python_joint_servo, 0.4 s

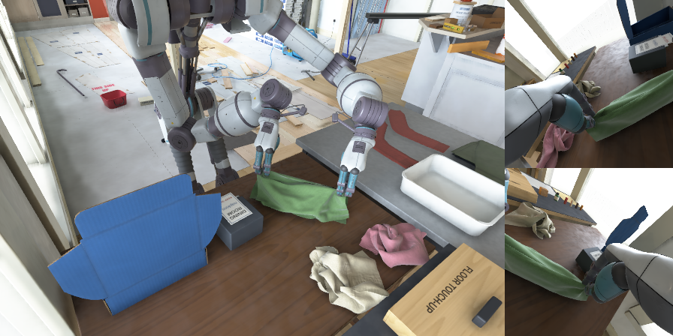R joints 21 -10 -38 120 -59 -115 60, 499 -9 108, 7 -12 -99, 57 -81 14, 0, tips 19 54 151, 31 64 154, 6 66 154. L joints 58 45 -48 101 70 -53 -18, 713 137 106, 8 -12 -99, -57 81 -14, 0, tips 21 -49 154, 30 -66 155, 6 -61 154. Torso joints 508. Base. Camera 1116 -518 736, -63 47 -61, 58 82 3
right.servo_j([0.368, -0.171, -0.657, 2.101, -1.032, -2.007, 1.047])
right.gripper.move(0.000)
right.move_thumb(0.019, 0.054, 0.151)
right.move_index(0.031, 0.064, 0.154)
right.move_middle(0.006, 0.066, 0.154)
left.servo_j([1.019, 0.786, -0.836, 1.755, 1.226, -0.933, -0.308])
left.gripper.move(0.000)
left.move_thumb(0.021, -0.049, 0.154)
left.move_index(0.030, -0.066, 0.155)
left.move_middle(0.006, -0.061, 0.154)
torso.move(0.508)
base.move(0.000, 0.000, 0.000)

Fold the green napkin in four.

right.servo_j([0.345, -0.147, -0.758, 2.045, -1.095, -2.007, 1.147])
right.move_thumb(0.025, 0.081, 0.138)
right.move_index(0.029, 0.044, 0.144)
right.move_middle(0.007, 0.055, 0.148)
left.servo_j([0.915, 0.852, -0.794, 1.775, 1.307, -0.801, -0.416])
left.move_thumb(0.022, -0.059, 0.151)
left.move_index(0.030, -0.059, 0.153)
left.move_middle(0.006, -0.060, 0.153)
